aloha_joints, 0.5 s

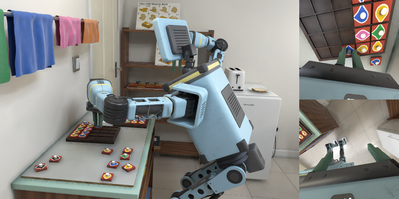R joints 38 129 34 120 144 -97 44, 311 -300 1133, 0 0 -100, 0 -100 0, 110. L joints 128 60 -87 105 94 -96 135, 504 330 903, 0 0 -100, 100 0 0, 19. Torso joints 325. Base. Camera -266 1342 1392, 41 -87 -27, -90 -43 3
[2.231, 1.050, -1.527, 1.835, 1.648, -1.676, 2.363, 0.18, 0.660, 2.256, 0.588, 2.103, 2.505, -1.685, 0.775, 1.00, 0.325, 0.000, 0.000, 0.000]

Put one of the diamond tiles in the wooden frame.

[2.263, 1.092, -1.499, 1.814, 1.656, -1.741, 2.251, 0.24, 0.660, 2.259, 0.589, 2.104, 2.507, -1.684, 0.776, 1.00, 0.325, 0.000, 0.000, 0.000]
